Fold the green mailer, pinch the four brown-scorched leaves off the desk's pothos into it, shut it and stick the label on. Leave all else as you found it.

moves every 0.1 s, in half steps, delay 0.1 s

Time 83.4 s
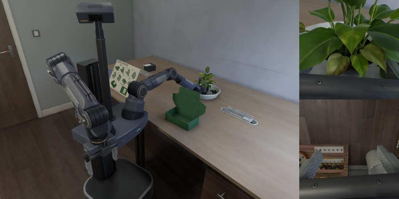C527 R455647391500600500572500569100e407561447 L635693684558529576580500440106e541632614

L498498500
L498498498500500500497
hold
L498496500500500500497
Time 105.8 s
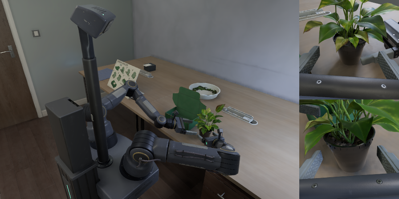C527 R593700510477525594597500524100e577643393 L574687512597522505503511401106e467636554

R491506530 L476484512526516484500e468504517
R496500510 L478486512526516484500
R498498502 L478488514526516484500
R498498500500500498496 L478486514526518484500
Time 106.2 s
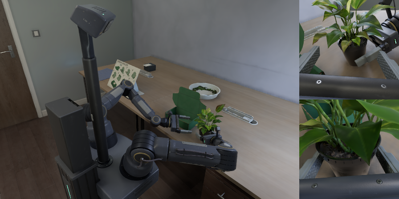C527 R592701516475525594597500525096e578645400 L568684515599511497494531405106e459637558

L484490510520512488500
R498498500500500500496 L492494504
hold
R498498498500500500496 L498498498500500500496
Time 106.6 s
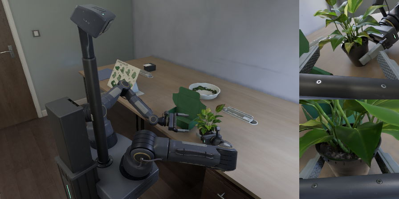C527 R592701516475525594597500525088e578645400 L566682517599505491490543410106e453638561

L498498500
R498498500500500500496
hold
R498498500500500500496
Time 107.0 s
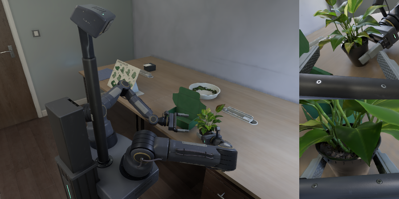C527 R592701516475525594597500525080e578645400 L566682517599505491490543410103e453638561

L498498498500500500496
R498498498500500500496
L498498500500500500496
R498498500500500500496
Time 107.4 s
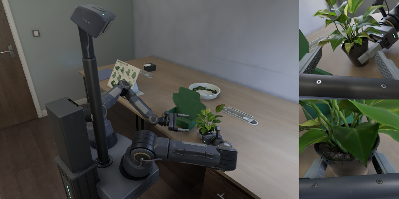C527 R592701516475525594597500525074e578645400 L566682516599505491490542410094e453638560

L498498500500500500496
hold
L498498500500500500496
hold
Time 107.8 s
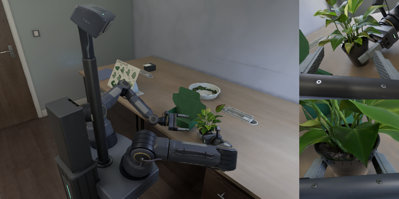C527 R592701516475525593597500525073e578645400 L566682517599506491490542410086e453638560

L498498500500500498496
hold
L498498500500500500496
hold
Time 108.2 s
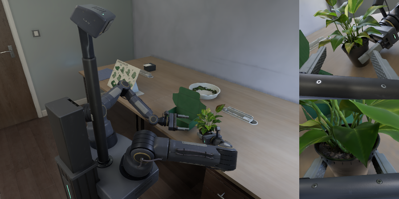C527 R592701516475525593597500525073e578645400 L566682517599505491490543410078e453638561

L498498498500500500496
hold
L496500498500500500496
hold
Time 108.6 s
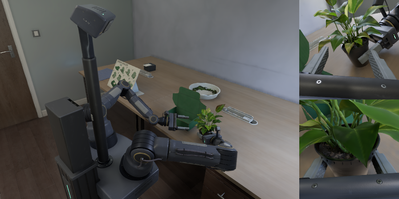C527 R592701516475525594597500525073e578645400 L566682516599505491490542410070e453638560

L498498500500500500496
hold
L498498500500500500496
hold
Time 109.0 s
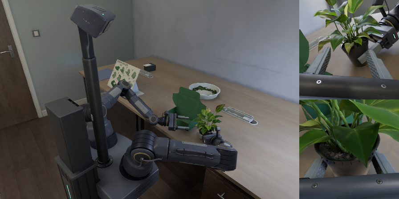C527 R592701516475525594597500525073e578645400 L566682516599505491490542410062e453638560

L498498500500500500496
hold
L498498500500500498496
hold
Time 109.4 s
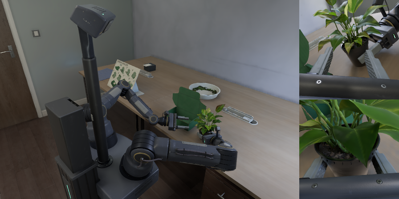C527 R592701516475525594597500525073e578645400 L566682516599505491490542410054e453638560

L498498500500500500496
hold
L498498498500500500496
hold
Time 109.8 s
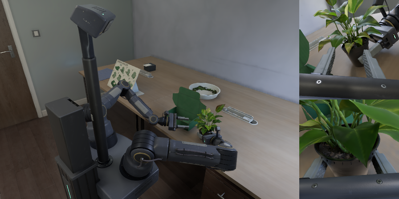C527 R592701516475525594597500525073e578645400 L566682517599505491490542410050e453638561

L498500500500500500496
hold
L498498500500500500496
hold
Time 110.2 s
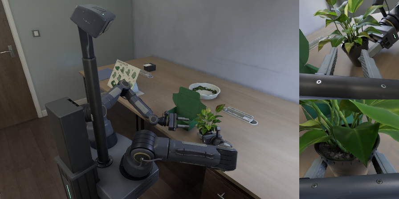C527 R592701516475525594597500525073e578645400 L566682517599505491490542410042e453638560

L498498500500500500496
hold
L498498500500500500496
hold
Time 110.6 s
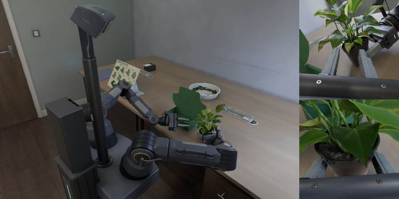C527 R592701516475525594597500525073e578645400 L566682517599506491490542410030e453638560

L498498498500500498496
hold
L496498500500500500496
hold
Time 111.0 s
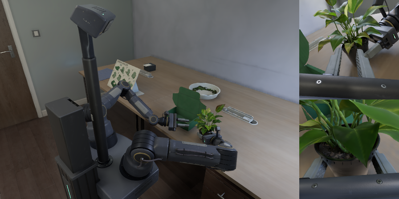C527 R592701516475525594597500525073e578645400 L566682516599505491490542410022e453639560

R498502500
R498508500
R498512500
hold
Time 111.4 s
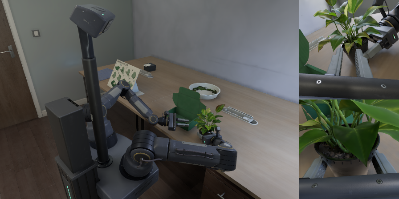C527 R592701516475525594597500526073e578646400 L566682516599505491490542410022e453638561

hold
hold
L500500500506500498500
L504504502538500491500
L508510504572500483500
